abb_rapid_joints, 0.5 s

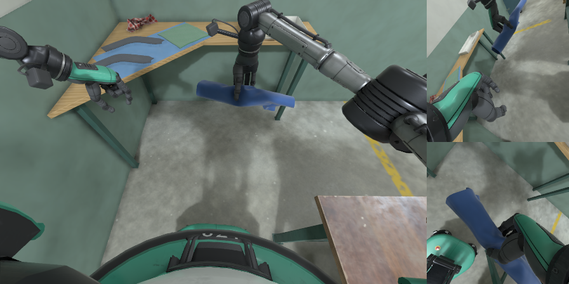R joints 80 14 -70 61 68 -96 44, 552 -48 153, -57 1 -82, 82 -2 -57, 27, tips 20 18 125, 19 63 127, 4 58 127, -13 55 122, -28 52 109. L joints 30 84 -25 114 99 -58 -23, 444 303 194, -1 0 -100, -70 72 0, 20, tips 15 -22 124, 16 -72 125, 6 -43 74, -10 -41 66, -21 -39 60. Torso joints 284. Base. Head 4 52. Camera 110 4 526, 55 4 -83, 6 -100 -1
T_ROB_R: MoveAbsJ [80.4,13.9,-69.7,60.7,67.7,-95.7,44.1], vmax, fine, tool0;
T_ROB_R: g_MoveTo 27.3;
T_ROB_R: Set_thumb [20.1,18.1,124.8];
T_ROB_R: Set_index [18.8,62.8,126.7];
T_ROB_R: Set_middle [4.4,58.2,126.6];
T_ROB_R: Set_ring [-12.5,55.2,122.1];
T_ROB_R: Set_little [-28.1,51.6,109.4];
T_ROB_L: MoveAbsJ [30.1,83.8,-25.0,114.0,99.0,-58.2,-22.9], vmax, fine, tool0;
T_ROB_L: g_MoveTo 20.5;
T_ROB_L: Set_thumb [14.6,-22.1,123.8];
T_ROB_L: Set_index [15.6,-71.7,125.2];
T_ROB_L: Set_middle [6.0,-43.5,74.1];
T_ROB_L: Set_ring [-9.9,-40.6,66.0];
T_ROB_L: Set_little [-21.4,-39.1,59.7];
Set_torso [284.2];
Set_base [0.0,0.0,0.0];
Set_head [3.7,51.8];

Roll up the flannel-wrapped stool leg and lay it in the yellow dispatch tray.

T_ROB_R: g_MoveTo 12.9;
T_ROB_R: Set_thumb [18.2,52.8,114.5];
T_ROB_R: Set_index [19.5,40.8,118.7];
T_ROB_R: Set_middle [4.7,46.2,121.2];
T_ROB_R: Set_ring [-11.9,50.6,120.2];
T_ROB_R: Set_little [-27.6,51.9,108.8];
T_ROB_L: MoveAbsJ [30.0,84.0,-25.0,114.1,99.2,-58.1,-22.9], vmax, fine, tool0;
T_ROB_L: g_MoveTo 20.4;
T_ROB_L: Set_thumb [14.6,-22.2,123.9];
T_ROB_L: Set_index [15.2,-71.2,125.1];
T_ROB_L: Set_middle [5.9,-43.6,74.1];
T_ROB_L: Set_ring [-9.9,-40.7,66.2];
T_ROB_L: Set_little [-20.7,-39.4,58.9];
Set_base [17.1,4.3,0.6];
